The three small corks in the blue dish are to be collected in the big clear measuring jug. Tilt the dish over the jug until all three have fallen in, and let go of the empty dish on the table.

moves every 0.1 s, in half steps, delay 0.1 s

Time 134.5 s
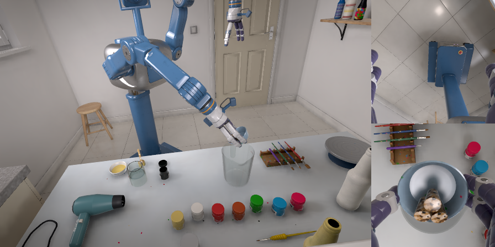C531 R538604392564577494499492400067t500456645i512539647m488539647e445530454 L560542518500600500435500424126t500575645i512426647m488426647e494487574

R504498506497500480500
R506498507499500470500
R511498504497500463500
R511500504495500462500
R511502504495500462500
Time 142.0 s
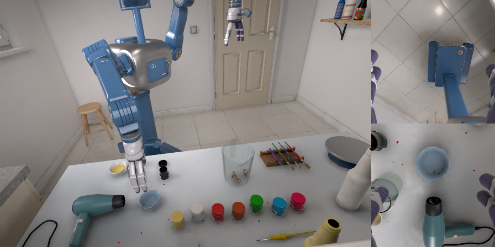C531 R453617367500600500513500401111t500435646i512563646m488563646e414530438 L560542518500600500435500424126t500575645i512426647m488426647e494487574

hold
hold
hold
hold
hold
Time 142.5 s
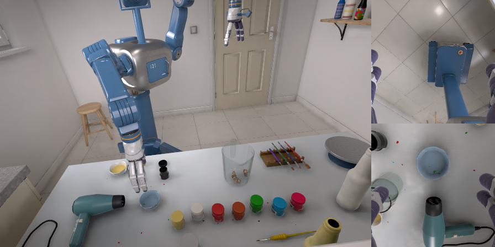C531 R453617367500600500513500401111t500435646i512563646m488563646e414530438 L560542518500600500435500424126t500575645i512426647m488426647e494487574

hold
hold
hold
hold
hold
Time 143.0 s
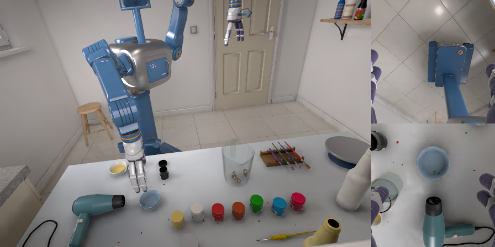C531 R453617367500600500513500401111t500435646i512563646m488563646e414530438 L560542518500600500435500424126t500575645i512426647m488426647e494487574

done
